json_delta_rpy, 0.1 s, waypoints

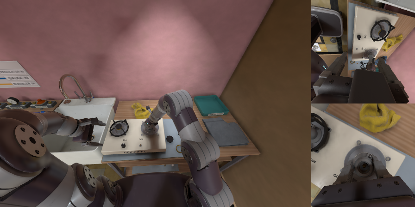R 510 23 138, 33 27 -90, 64 -77 0, 57. L 319 267 331, 30 -32 -90, 95 3 30, 94. Base. Camera 24 -3 823, 72 -4 -69, -5 -100 0

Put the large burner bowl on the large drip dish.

{"right": {"position": {"x": 0.1, "y": -0.1, "z": -5.3}, "rotation": {"roll": 0.1, "pitch": -0.1, "yaw": -0.8}, "grip": 0.57}, "left": {"position": {"x": 0.0, "y": -0.5, "z": 0.1}, "rotation": {"roll": -0.1, "pitch": -0.2, "yaw": -0.7}}, "base": {"forward": 0.1, "left": -0.1, "turn_left": 0.0}}
